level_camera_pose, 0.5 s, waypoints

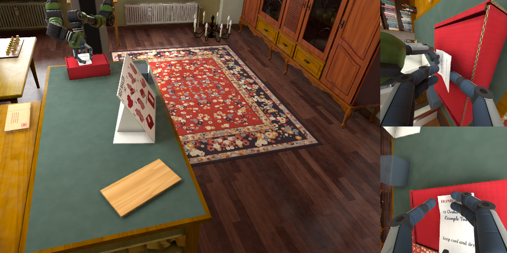R -574 835 1689, 48 85 -20, -85 40 -34, 27, tips 0 -23 145, 12 22 147, -12 20 146. L -623 828 1769, 32 50 -81, -15 87 48, 19, tips 0 19 146, 12 -17 147, -12 -17 146. Base. Camera 942, 4 61 79, 100 -6 0
R356709672548585480415540466027t500500500i500500500m500500500 L344707692532550419485587548019t500500500i500500500m500500500 B500500500

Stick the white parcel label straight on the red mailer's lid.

R356712672547586480415539466047t500501500m500539502 L342706697531550419485586548018t500500499m500501500
